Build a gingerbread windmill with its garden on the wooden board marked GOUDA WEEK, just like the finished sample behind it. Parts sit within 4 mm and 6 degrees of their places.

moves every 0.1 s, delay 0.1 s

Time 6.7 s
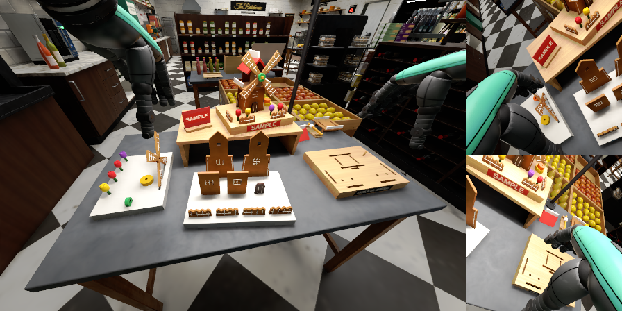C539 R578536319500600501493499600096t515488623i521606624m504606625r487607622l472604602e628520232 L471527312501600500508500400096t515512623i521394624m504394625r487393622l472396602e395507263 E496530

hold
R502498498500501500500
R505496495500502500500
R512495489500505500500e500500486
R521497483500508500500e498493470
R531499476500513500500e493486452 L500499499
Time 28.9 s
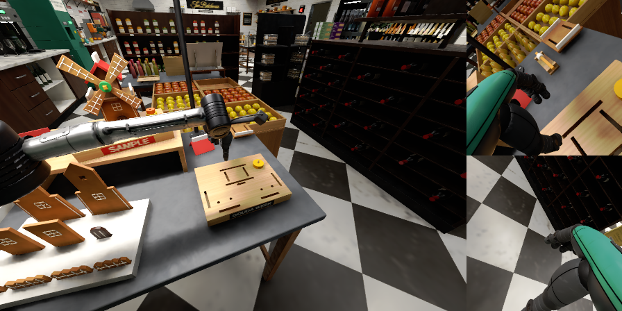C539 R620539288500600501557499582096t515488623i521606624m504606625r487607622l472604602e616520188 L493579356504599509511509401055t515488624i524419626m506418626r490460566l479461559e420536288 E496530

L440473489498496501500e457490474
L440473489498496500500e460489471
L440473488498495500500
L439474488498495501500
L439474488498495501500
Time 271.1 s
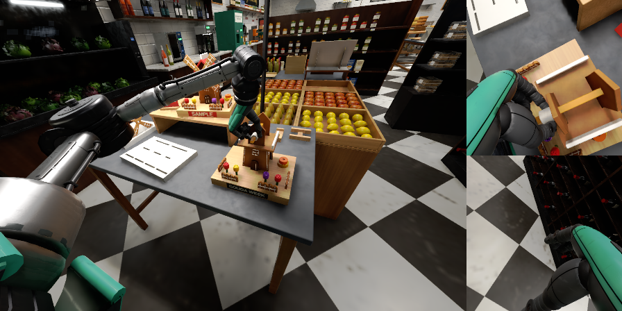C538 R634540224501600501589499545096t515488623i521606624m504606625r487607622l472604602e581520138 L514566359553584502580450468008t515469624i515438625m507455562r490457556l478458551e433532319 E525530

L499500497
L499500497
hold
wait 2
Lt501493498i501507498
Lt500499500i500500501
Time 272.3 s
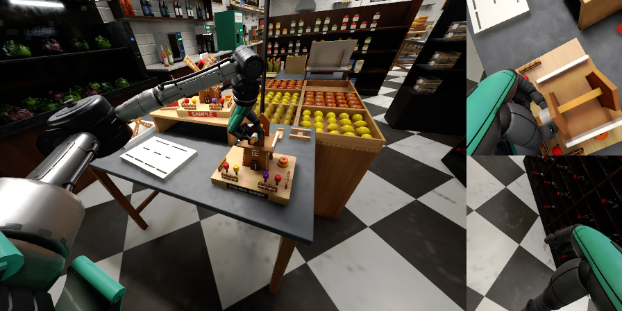C538 R634540224501600501589499545096t515488623i521606624m504606625r487607622l472604602e582520138 L514566358554584502580450468012t515472624i515436625m507455562r490457556l478458551e432532319 E525530

Li500496500m500501502r500501502l500501501
Lm500501506r500502504l501502503
Lt500501500m499500507r501503505l501502506
Lm499500506r500501506
Lm500500502
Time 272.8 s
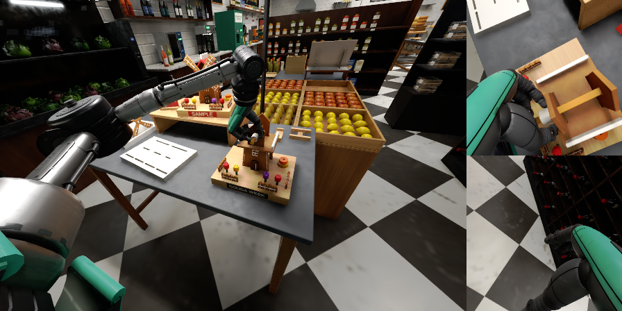C538 R634540224501600501589499545096t515488623i521606624m504606625r487607622l472604602e582520138 L514566358554584502580450468016t515475624i515431625m507456567r490459559l478460553e432532319 E525530

Lm500500502r500499503l500500502
Lm500500502r500500502l500500502
Lr500500502
L497496500m500500502
L493489500m500500502
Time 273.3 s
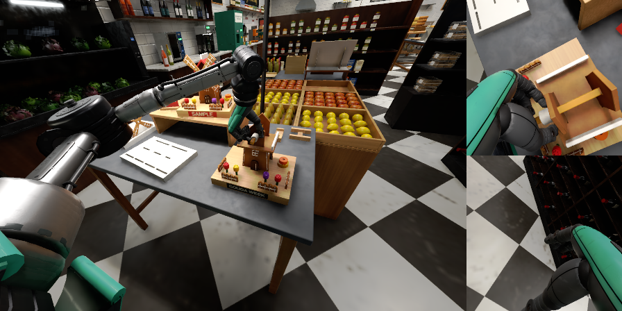C538 R634540224501600501589499545096t515488623i521606624m504606625r487607622l472604602e582520138 L514566358554584502580450468017t515475624i515431625m506457572r490459565l478461559e432532319 E525530

L484483499m500500502
L475482499501499501500
L465484499502498503500
L454486501502498505500
L446490503502497506500
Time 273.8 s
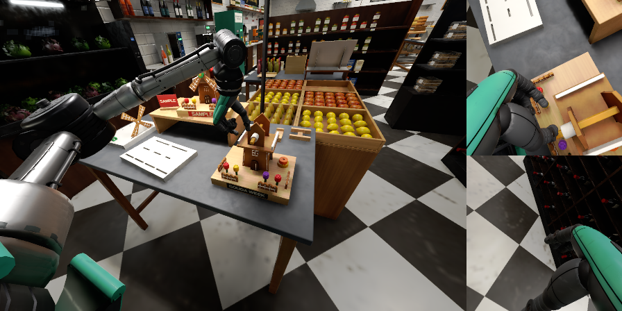C538 R634540224501600501589499545096t515488623i521606624m504606625r487607622l472604602e581520138 L501558358551586505582453468017t515475624i515431625m506457574r490459566l478461559e425530316 E525530

L441496506503496507500e464499482
L441502506503497507500e465500480
L444506506502498507500e467503479
L451508506502498505500
L460509505501498504500
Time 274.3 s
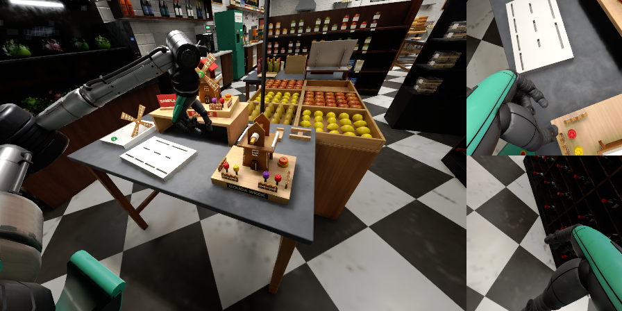C538 R634540224501600501589499545096t515488623i521606624m504606625r487607622l472604602e582520138 L471558361541591512588464471017t515475624i515431625m506457574r490459566l478461559e407531307 E525530

L470509504
L479508503
L487505501
L495502500
hold
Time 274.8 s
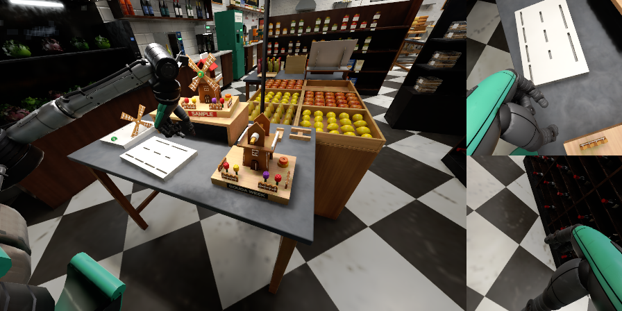C538 R634540224501600501589499545096t515488623i521606624m504606625r487607622l472604602e582520138 L458562362538591513590466472017t515475624i515431625m506457574r490459566l478461559e398533300 E525530

hold
L500500500
hold
B502506497
B505518490
B508531483
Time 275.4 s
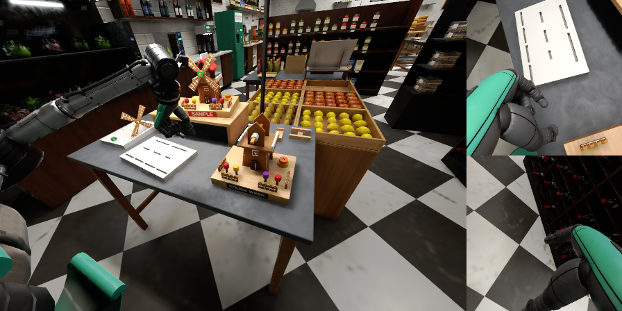C538 R634540224501600501589499545096t515488623i521606624m504606625r487607622l472604602e581520138 L458562363538592513590467471017t515475624i515431625m506457574r490459566l478461559e398533300 E525530

B511541478
B515550473
B517558468
B518562466
B519563465
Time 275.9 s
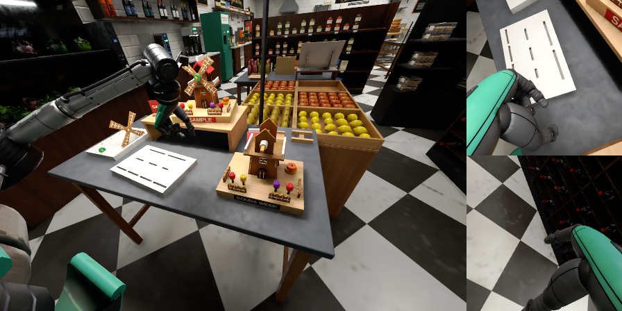C538 R634540224501600501589499545096t515488623i521606624m504606625r487607622l472604602e581520138 L458562363538592513590467472017t515475624i515431625m506457574r490459566l478461559e398533300 E525530

B519562466
B517558468
B515550472
B512541477
B508530484
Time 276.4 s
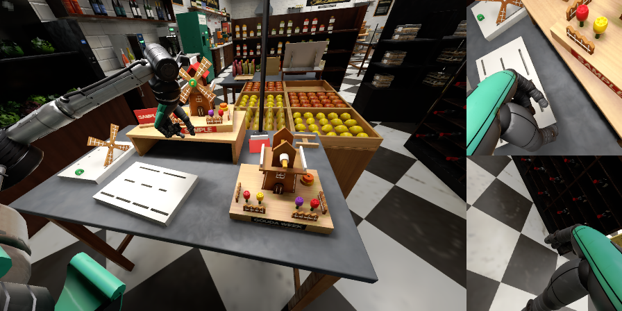C538 R634539224501600501589498545096t515488623i521606624m504606625r487607622l472604602e582520137 L459563362539591513590466472017t515475624i515431625m506457574r490459566l478461559e399533299 E525530

B504518491
hold
hold
hold
hold
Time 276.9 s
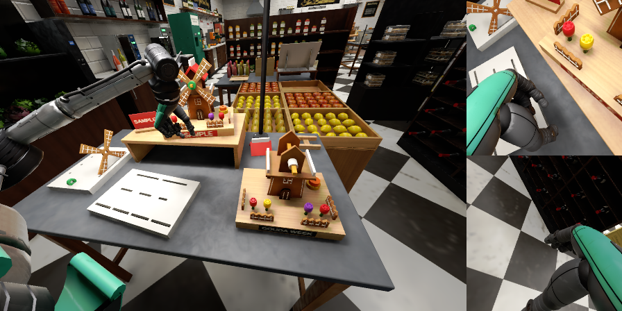C538 R634539224501600501589499545096t515488623i521606624m504606625r487607622l472604602e582520138 L458562363538591513590466472017t515475624i515431625m506457574r490459566l478461559e398533300 E525530

hold
hold
hold
hold
hold
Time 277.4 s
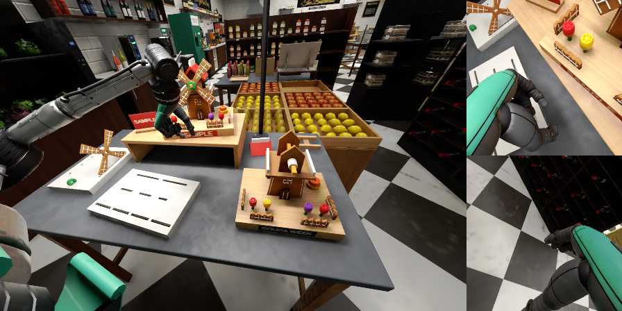C538 R634539224501600501589499545096t515488623i521606624m504606625r487607622l472604602e582520137 L458562362538591513590466472017t515475624i515431625m506457574r490459566l478461559e398533299 E525530

hold
hold
Lt500504501i500495502m500500504
Lt500514502i502484502m499498518
Lt500526501i504474501m498479540
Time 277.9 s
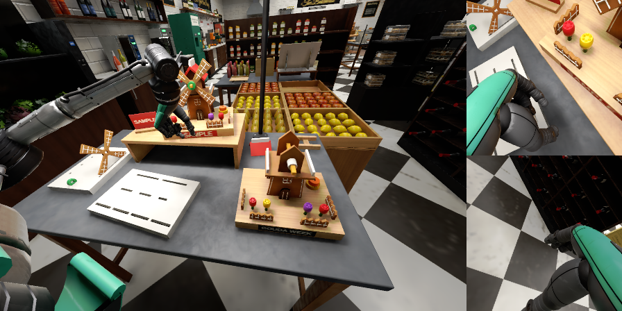C538 R634540224501600501589499545096t515488623i521606624m504606625r487607622l472604602e582520137 L458562363538591513590466472021t515478625i515427627m506457577r490459566l478461559e398533299 E525530

Lt500530498i504472498m498450545
Lt501523497i506481497m501442529
Lm502463508
Lt500504499i503496499m502482500
hold
